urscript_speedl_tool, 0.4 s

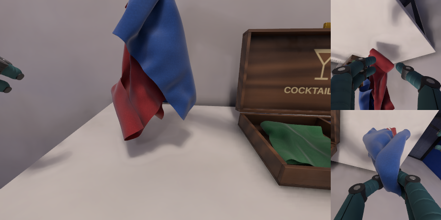R -19 -112 316, -17 95 27, -94 -7 -33, 0, tips 0 -2 145, 12 2 147, -12 4 147. L -227 36 230, 59 71 38, -55 1 84, 39, tips 0 28 145, 12 -27 146, -12 -28 147. Base. Head 6 22. Camera 214, 0 37 93, 100 0 0

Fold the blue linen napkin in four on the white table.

speedl(in_tool([-0.004, 0.007, -0.009, 0.00, 0.00, 0.28]), a=5) # right
rq_move(255) # right
set_thumb([0.000, 0.000, 0.000]) # right
set_index([0.000, 0.000, 0.000]) # right
set_middle([0.000, 0.000, 0.000]) # right
speedl(in_tool([0.000, 0.000, 0.000, 0.00, 0.00, 0.00]), a=5) # left
rq_move(177) # left
set_thumb([0.000, 0.000, 0.000]) # left
set_index([0.000, 0.000, 0.000]) # left
set_middle([0.000, 0.000, 0.000]) # left
set_base([0.000, 0.000, 0.000])
set_head([0.00, 0.00])
